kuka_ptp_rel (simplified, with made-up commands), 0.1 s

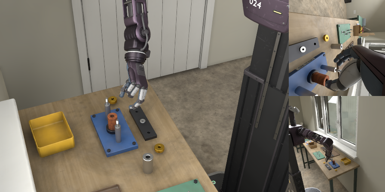R joints 40 78 -103 110 -78 -12 79, 333 -276 116, 59 -14 -80, 14 99 -7, 46, tips 12 10 104, 20 69 106, 5 69 106, -8 34 56, -18 33 50. Torso joints 872. Base. Camera 929 442 939, -51 -55 -65, -73 68 0

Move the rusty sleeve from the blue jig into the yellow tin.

GRIP(46.2)
